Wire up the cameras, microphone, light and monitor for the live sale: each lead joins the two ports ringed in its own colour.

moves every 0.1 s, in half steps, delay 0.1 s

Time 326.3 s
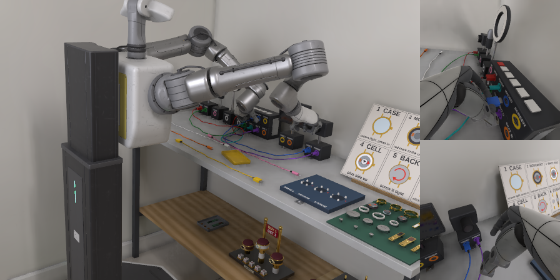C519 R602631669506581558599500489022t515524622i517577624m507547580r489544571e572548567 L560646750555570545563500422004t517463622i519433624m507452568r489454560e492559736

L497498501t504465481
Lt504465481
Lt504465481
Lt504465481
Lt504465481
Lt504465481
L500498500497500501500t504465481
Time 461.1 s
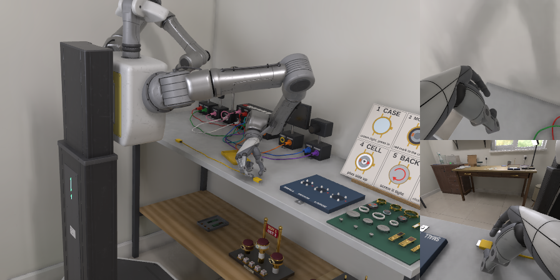C519 R554665624536582455421500438016t516528622i518574623m507547580r489543572e575567610 L467619764512582557598499479017t516472623i517426624m507453580r489457571e435528767

R498518499
hold
hold
R499504497t500499501
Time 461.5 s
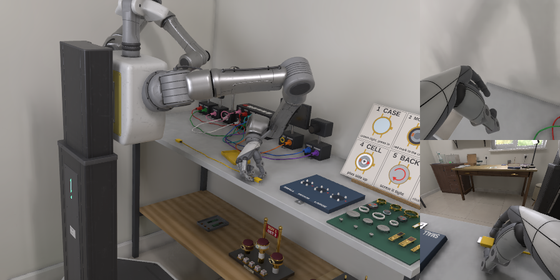C519 R554666624536582455421500438015t516529621i518573623m507547580r489543572e575568610 L466619764512582557598499479017t516472623i517426624m507453580r489457571e435528768

Rt500500501i500499501
Rt500504501i500496501
hold
Ri500495500
Rt500504500i500495500
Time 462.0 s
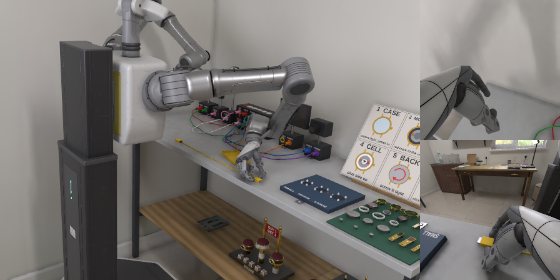C519 R554666624536582455421500438010t517532622i518569623m507547580r489543572e575568610 L466619764512582557598499479017t516472623i517426624m507453580r489457571e435528768

Rt500504500
Ri500496501
Rt500501500i500498499r500500499
Rt500505499i501494498m500500498r500501497
Rt501509497i502491496m500500496r500500497
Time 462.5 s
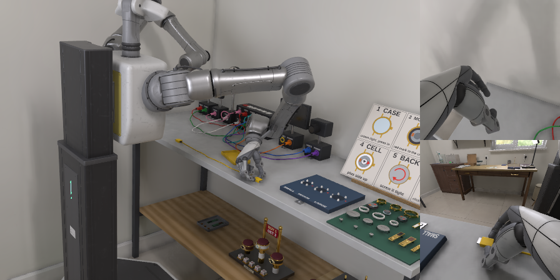C519 R554666624536582455421500438007t517534621i518566623m507547579r489544570e575568610 L466619764512582557598499479017t516472623i517426624m507453580r489457571e435528768

Rt500509497r500500497
R499496497t500510498i501491496m500500497r500500497
R499488497t501509498m500500497r500500497
R498480499t501508498i501493497m500500497r500501497
